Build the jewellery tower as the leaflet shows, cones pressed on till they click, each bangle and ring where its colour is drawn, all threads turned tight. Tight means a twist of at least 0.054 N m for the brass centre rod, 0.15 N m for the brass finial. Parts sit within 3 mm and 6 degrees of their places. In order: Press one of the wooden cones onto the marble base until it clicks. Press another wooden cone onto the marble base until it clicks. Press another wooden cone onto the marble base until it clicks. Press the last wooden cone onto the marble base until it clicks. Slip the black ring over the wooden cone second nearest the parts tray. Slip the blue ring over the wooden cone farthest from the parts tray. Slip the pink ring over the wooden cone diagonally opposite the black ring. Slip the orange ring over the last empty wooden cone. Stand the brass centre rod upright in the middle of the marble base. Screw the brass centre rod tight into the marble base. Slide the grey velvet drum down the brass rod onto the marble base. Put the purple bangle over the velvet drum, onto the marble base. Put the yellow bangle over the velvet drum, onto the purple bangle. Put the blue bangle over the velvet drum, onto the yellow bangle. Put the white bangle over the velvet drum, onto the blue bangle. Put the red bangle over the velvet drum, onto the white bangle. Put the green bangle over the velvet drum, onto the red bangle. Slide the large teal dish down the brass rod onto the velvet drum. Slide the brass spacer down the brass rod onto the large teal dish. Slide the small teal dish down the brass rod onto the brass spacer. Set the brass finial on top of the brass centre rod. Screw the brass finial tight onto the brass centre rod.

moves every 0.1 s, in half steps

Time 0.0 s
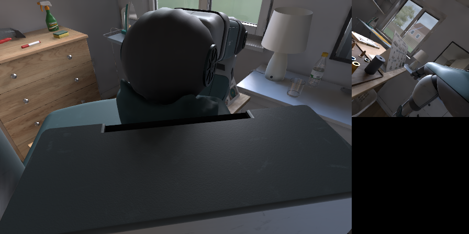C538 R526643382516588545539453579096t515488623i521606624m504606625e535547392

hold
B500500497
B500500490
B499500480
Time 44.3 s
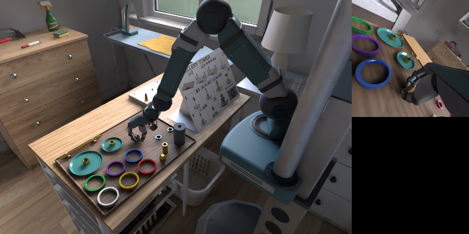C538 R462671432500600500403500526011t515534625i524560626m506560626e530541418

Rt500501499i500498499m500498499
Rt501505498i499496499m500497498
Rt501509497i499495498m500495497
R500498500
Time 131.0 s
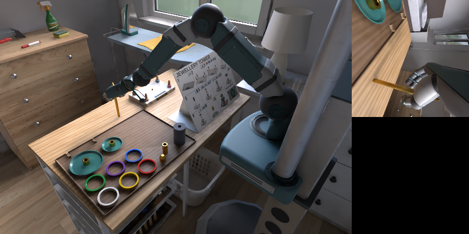C538 R429647479475568569406501466030t515524624i524570626m506569625e527547429

hold
Rt500505500i500494500m500495500
R499500498
Rt500505500i500494500
Rt500504500i500494500m500495500
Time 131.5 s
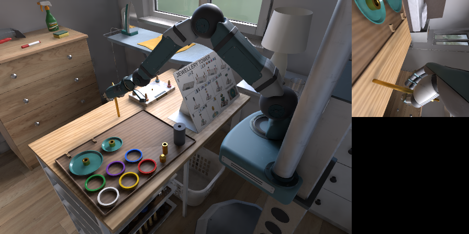C538 R429647479475568569406501466019t515529624i524563626m506565625e527547429

Rt500504500i500494500
Rt500504500i499494500m500495500
Rt500504500m500495500
Rt500504500m500495500
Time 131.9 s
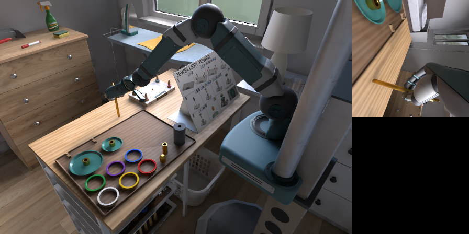C538 R429647479475568569406501466009t516534624i524557626m506558625e527547429

Rt500501500i500498499m501500500
Rt500505498i500495498m500499499
Rt501510497i499493498m500497498
Ri499494498
R500490500t500508497i499495498
R501472502t501510497i499494498m499497498
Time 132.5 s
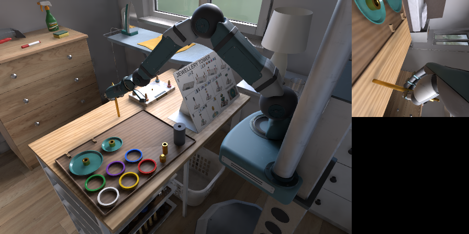C538 R429646479475568569406501466006t516535624i524556625m507557625e527547429

R506452510500502500500t501511496i498493498m499496498
R518438524500506500500t501512496m499495498
R531438544500510500500t501514495i498492496m500494497
R547448565500514500500t501515495i498490496m500493497
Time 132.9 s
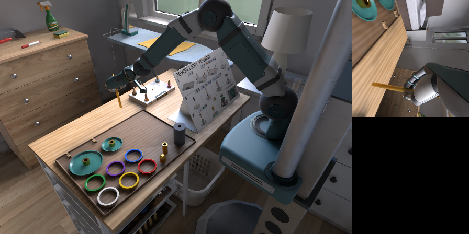C538 R432635484477568569405500469005t516536624i524556626m506557624e533541429

R556460580500516500500t502516494
R559470588500518500500t502517494m499492497
R560478590500518500500
R563484590500518500500
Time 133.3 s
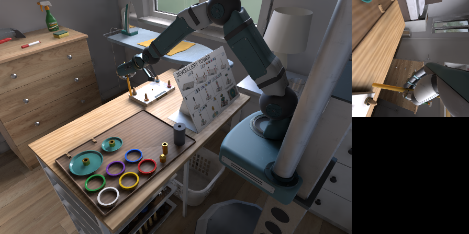C538 R444629501486569571402500481004t516537624i524555625m506557625e539538433

R564488592500518500500
R564494592500518500500t501515494
R563502590502518499500
R563506590502518499500t501514495m500493497
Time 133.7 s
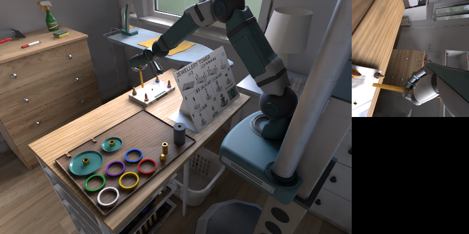C538 R457628519495568573400500493004t516537624i524555625m505557625e543539439

R556514580500516500500
R547524565500512500500
R531524544503508501500i498492497
R517522522t501514495
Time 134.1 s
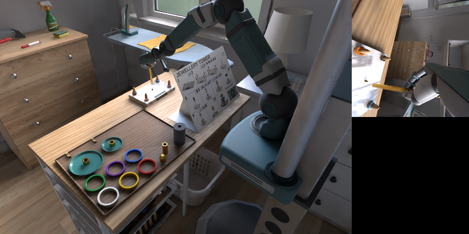C538 R466632533502568573400500502004t516536624i524554625m506557625e544542445

R508512509500502500500
Rt501513496m500494497
hold
hold
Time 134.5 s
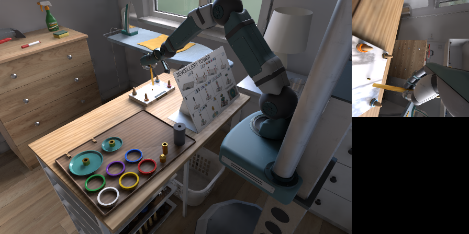C538 R467634534503568573400500503004t515536624i524554625m506557625e544543446

R500504500495506503500t501512496i498493498
R500510500488510508500
R500512500487512509500t500511496m500495497
R499510498488510508500i499494497
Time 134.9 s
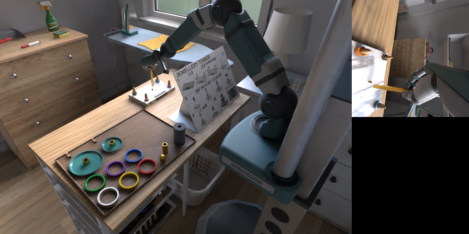C538 R467636534504573568400497509004t515536624i523555626m506557625e544544447

Rt500510497i499494498m500496498
Ri499495498
Rt501512496i499494498m500495498
hold
